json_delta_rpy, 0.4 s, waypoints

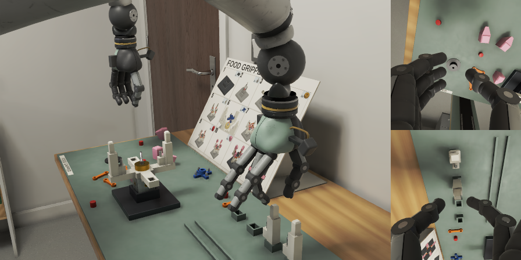R 585 -296 125, 0 0 -100, -100 0 0, 31, tips 0 -25 145, 23 102 129, 0 24 147, -23 102 129. L 501 294 179, 0 1 -100, 27 -96 -1, 28, tips 0 24 145, 23 -22 146, 0 -22 146, -23 -21 146. Base. Camera 172 -856 479, 40 86 -32, 90 -43 -4

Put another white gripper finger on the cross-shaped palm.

{"right": {"position": {"x": -4.0, "y": 1.5, "z": -52.7}, "rotation": {"roll": 0.0, "pitch": -0.3, "yaw": 1.3}, "thumb": {"thumb_x": 0.0, "thumb_y": -0.1, "thumb_z": -0.1}, "index": {"index_x": 0.0, "index_y": -0.7, "index_z": 0.4}, "middle": {"middle_x": 0.0, "middle_y": 0.1, "middle_z": -0.1}, "ring": {"ring_x": 0.0, "ring_y": 0.2, "ring_z": -0.2}}, "left": {"position": {"x": -0.1, "y": 0.2, "z": -0.1}, "rotation": {"roll": -0.1, "pitch": 0.0, "yaw": 0.0}, "thumb": {"thumb_x": 0.0, "thumb_y": -0.1, "thumb_z": 0.1}, "index": {"index_x": 0.0, "index_y": 0.4, "index_z": 0.1}, "middle": {"middle_x": 0.0, "middle_y": 0.1, "middle_z": 0.0}, "ring": {"ring_x": 0.0, "ring_y": -0.2, "ring_z": 0.0}}, "base": {"forward": 0.0, "left": 0.1, "turn_left": 0.0}}
